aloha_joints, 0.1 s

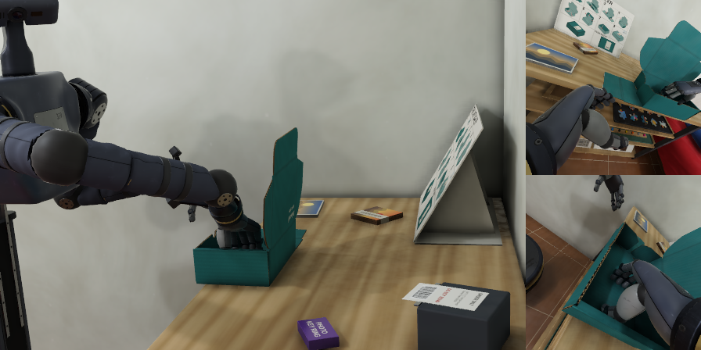R joints 86 31 -108 84 120 -43 -55, 538 -54 18, 1 0 -100, 0 100 0, 53, tips 15 16 124, 23 84 126, 4 82 125, -12 81 121, -28 83 109. L joints -32 22 24 127 79 -50 20, 382 249 40, 25 -85 -47, -96 -28 0, 75, tips 15 -2 125, 21 -92 126, 4 -92 125, -13 -93 122, -27 -93 108. Torso joints 664. Base. Camera 975 -1390 510, -26 94 -21, 97 25 -6
[-0.553, 0.379, 0.422, 2.210, 1.385, -0.872, 0.349, 0.78, 0.015, -0.002, 0.125, 0.021, -0.092, 0.126, 0.004, -0.092, 0.125, -0.013, -0.093, 0.122, -0.027, -0.093, 0.108, 1.508, 0.548, -1.885, 1.470, 2.096, -0.745, -0.957, 0.55, 0.015, 0.016, 0.124, 0.023, 0.084, 0.126, 0.004, 0.082, 0.125, -0.012, 0.081, 0.121, -0.028, 0.083, 0.109, 0.664, 0.000, 0.000, 0.000]

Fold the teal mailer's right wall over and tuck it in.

[-0.553, 0.379, 0.422, 2.208, 1.386, -0.872, 0.348, 0.79, 0.015, -0.002, 0.125, 0.021, -0.092, 0.126, 0.004, -0.092, 0.126, -0.013, -0.093, 0.122, -0.028, -0.093, 0.107, 1.509, 0.519, -1.870, 1.447, 2.134, -0.804, -0.927, 0.56, 0.015, 0.014, 0.124, 0.023, 0.084, 0.127, 0.004, 0.082, 0.126, -0.012, 0.080, 0.121, -0.028, 0.082, 0.109, 0.664, 0.000, 0.000, 0.000]
